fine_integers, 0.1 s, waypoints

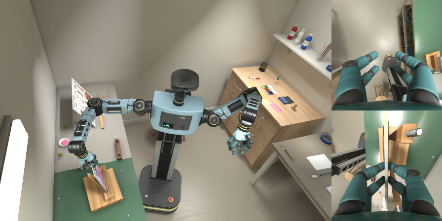R 389 -468 366, -14 21 -97, 51 -82 -25, 0, tips 18 -7 130, 19 7 131, -19 7 131, -19 -7 131. L 340 335 646, 31 0 -95, 26 -96 9, 36, tips 19 26 131, 19 -26 131, -19 -26 131, -19 26 131. Base. Camera 1074 -96 1589, -71 2 -70, -9 99 12
38945,-46754,36594,-27876,-7972,1112,0,1828,-686,12976,1857,737,13056,-1857,701,13112,-1857,-709,13087,33964,33545,64599,30303,4156,4782,3556,1868,2607,13082,1857,-2568,13052,-1857,-2568,13147,-1857,2558,13128,0,0,0

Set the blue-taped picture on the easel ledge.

38945,-46754,34794,-27896,-7996,1076,21,1886,1765,11427,1857,-3006,9993,-1857,-3156,9933,-1857,3278,9691,33950,33588,64588,30221,4106,4827,3627,1867,2631,13071,1857,-2680,13052,-1857,-2563,13151,-1857,2631,13036,-12,-3,1
